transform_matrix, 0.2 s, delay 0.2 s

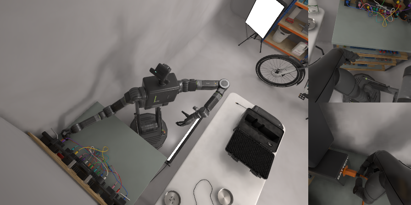R 111 -883 28, 44 -37 -82, -80 -58 -17, 0, tips 17 35 106, 19 55 108, 7 44 74, -10 40 66, -21 39 59. L 235 133 258, -63 -41 -66, -71 65 27, 96, tips 15 12 123, 21 -106 124, 4 -106 125, -13 -107 122, -28 -104 102. Base. Camera 755 -456 1720, -43 24 -87, 28 95 13
right matrix: 0.409 -0.797 0.444 0.111 -0.727 -0.579 -0.369 -0.883 0.551 -0.172 -0.816 0.028; gripper: 0.000; thumb: 0.017 0.035 0.106; index: 0.019 0.055 0.108; middle: 0.007 0.044 0.074; ring: -0.010 0.040 0.066; little: -0.021 0.039 0.059
left matrix: -0.323 -0.710 -0.626 0.235 -0.637 0.652 -0.411 0.133 0.700 0.266 -0.663 0.258; gripper: 0.096; thumb: 0.015 0.012 0.123; index: 0.021 -0.106 0.124; middle: 0.004 -0.106 0.125; ring: -0.013 -0.107 0.122; little: -0.028 -0.104 0.102
base: 0.000 0.000 0.000

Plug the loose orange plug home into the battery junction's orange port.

right matrix: 0.409 -0.797 0.444 0.113 -0.727 -0.579 -0.369 -0.884 0.551 -0.172 -0.816 0.031; thumb: 0.017 0.040 0.106; index: 0.019 0.048 0.107; middle: 0.006 0.044 0.075
left matrix: -0.322 -0.709 -0.627 0.235 -0.636 0.653 -0.412 0.133 0.701 0.266 -0.661 0.258
base: 0.000 0.000 0.001
